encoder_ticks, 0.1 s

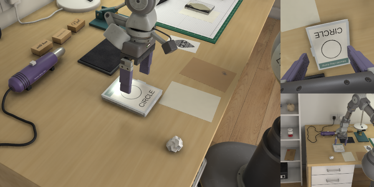R joints 18 59 -1 100 17 20 11, 505 -145 56, 6 6 -100, 71 70 9, 94. Torso joints 177. Camera 687 418 554, -24 -69 -68, -96 29 5
2253,2719,2034,3182,2238,2275,2172,94,177

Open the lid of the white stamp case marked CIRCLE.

2265,2763,2049,3161,2242,2248,2162,94,177
